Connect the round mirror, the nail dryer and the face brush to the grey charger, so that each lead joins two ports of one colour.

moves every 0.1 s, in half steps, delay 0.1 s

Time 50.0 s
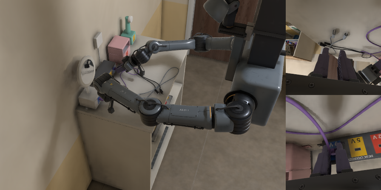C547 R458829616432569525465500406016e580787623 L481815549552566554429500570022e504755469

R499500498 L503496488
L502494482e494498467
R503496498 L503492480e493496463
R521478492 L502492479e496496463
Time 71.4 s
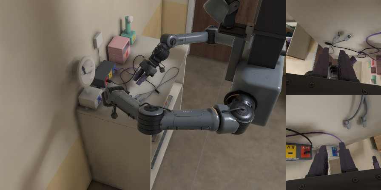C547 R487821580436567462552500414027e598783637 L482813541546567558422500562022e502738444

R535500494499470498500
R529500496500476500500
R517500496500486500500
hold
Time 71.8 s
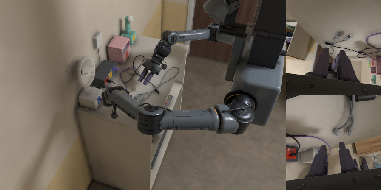C547 R495821578447567448570500428027e601781640 L482813541546567558422500562022e502738444

L500500500
hold
R499502498
R487518485500498500500
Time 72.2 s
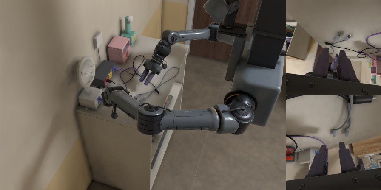C547 R496821578448567447571500430027e601781640 L482813541546567558422500562022e502738444

R475534469500496500500e472512481
R469540460
R471540467500498500500
R481536477500498500500
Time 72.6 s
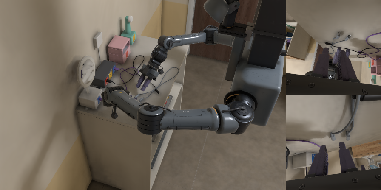C547 R490828572449567446573500431027e596783636 L482813541546567558422500562022e502737444

R490526485
R491522491
R491518491
R495512493
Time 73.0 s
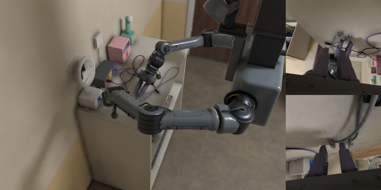C547 R487834569450567446573500432027e592786632 L482813541546567558422500562022e502738444

hold
R501500502
R501498502500500500473
R500500500
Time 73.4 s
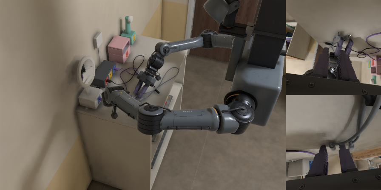C547 R487835568450567446573500432027e592787632 L482813541546567558422500562022e502738444

hold
hold
hold
hold
hold
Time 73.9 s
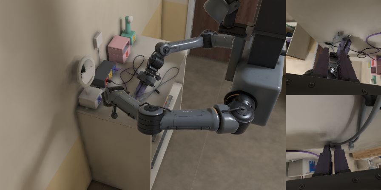C547 R487835568450567446573500432011e592787632 L482813541546567558422500562022e502738444

hold
R503468510500508500500
R505438524500516500500
R506436553500524500500
R505452580500528500500
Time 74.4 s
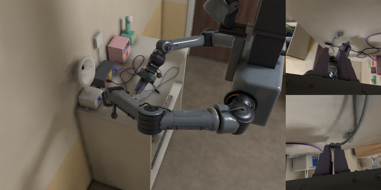C547 R488829570446567449569500427010e593785634 L482813541546567558422500562022e502737444

R505470597500530500500
R504486605500530500500
R503492608500530500500e547478528
R505494610500530500500
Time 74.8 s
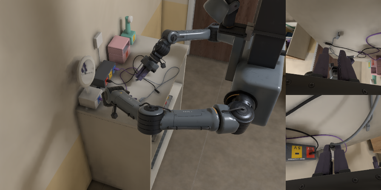C547 R489821590436567462551500414010e603781640 L482813541546567558422500562022e502738444

R506492611500530500500
R505492610500530500500
R505492610500530500500
R505494610500530500500
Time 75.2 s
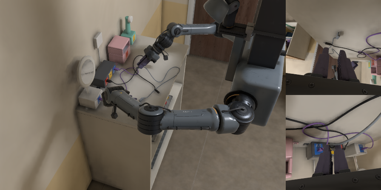C547 R490820615430567478530500405010e612777645 L482813541546567558422500562022e502738444

R506494611500530500500
R507492610501530502500
R507492610501530502500
R506492609500530500500
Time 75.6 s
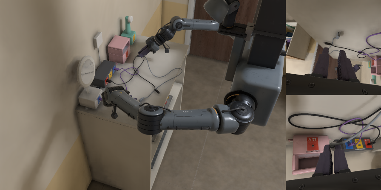C547 R492818639426567494508500400010e617774647 L482813541546567558422500562022e502738444

R507494610502530499500e502484506
R507492610502530499500
R507492610500530500500
R508492607500528500500
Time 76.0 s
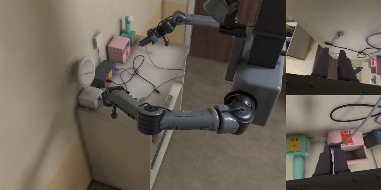C547 R493816664427567511485500401010e618771648 L482813541546567558422500562022e502738444

R507494593500524500500
R506496574500520500500
R503496539500512500500
R501498512
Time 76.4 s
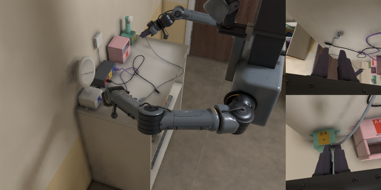C547 R495815684430567524467500406010e616771648 L482813541546567558422500562022e502738444

hold
hold
R500500500
R500504503
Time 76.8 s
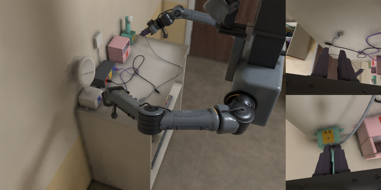C547 R495815686431567525465500406010e615770648 L482813541546567558422500562022e502738444

R493530515
R489556525
R483554524
R482538520
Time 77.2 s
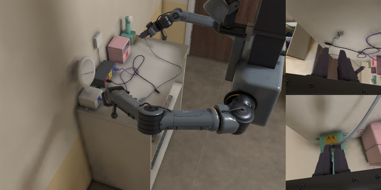C547 R494823690431568525466500406010e613773647 L482813541546567558422500562022e502738444

R480518514
R481508508
R488502504
R497500502
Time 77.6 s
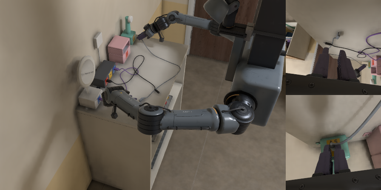C547 R489827692431567525466500406010e607775644 L482813541546567558422500562022e502738444

R501500502
hold
hold
R497500502500502500500
R493500505
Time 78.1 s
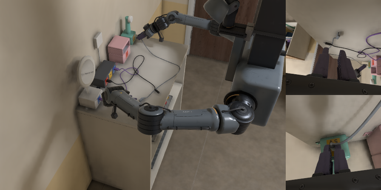C547 R489827692431567525466500406010e606774644 L482813541546567558422500562022e502738444

R490500503
R487498502
R486496505
R485496506
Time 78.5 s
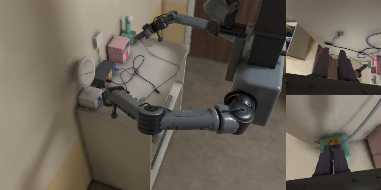C547 R488827693431568526465500406010e603774643 L482813541546567558422500562022e502738444

R487496507
hold
hold
R489494505
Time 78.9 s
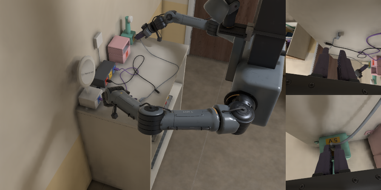C547 R487827693431568525465500406010e601774643 L483813541546567558422500562022e502738444

R485494506
R483492507
R480492507
R477492509
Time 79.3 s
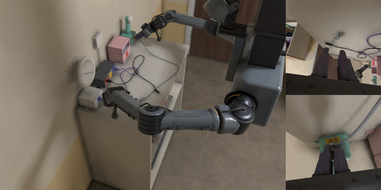C547 R486827694432569525465500406010e600773642 L483813541546567558422500562022e502738444

R477492509
R483490507503500505500
hold
hold
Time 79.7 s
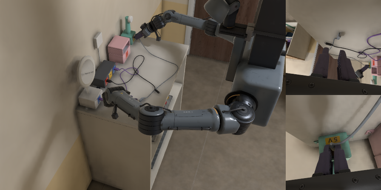C547 R485827694432569525465500406010e598773642 L483813541546567558422500562022e502738444

hold
R492496503
R503502500
R504502499
R503502498
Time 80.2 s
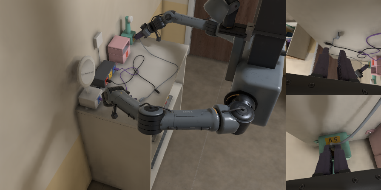C547 R485827694431568526465500406010e600774642 L482813541546567558422500562022e502738444

hold
hold
R500500500500500500513
R498500501
hold
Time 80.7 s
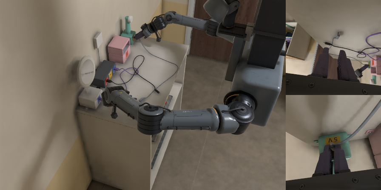C547 R485827694430567527465501406010e601774642 L482813541546567558422500562022e502738444

R502496499
R523476491e532490517
R543460481500498500508e559482527
R546462465499486498500
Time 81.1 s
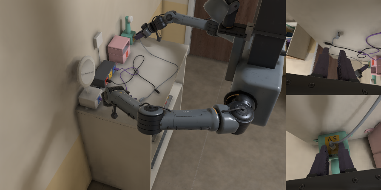C547 R487825693430567527465500406023e604774644 L482813541546567558422500562022e502738444

R535472446499474498500
R519486437500468500500
R510496434500464500500
R507502434500460500500
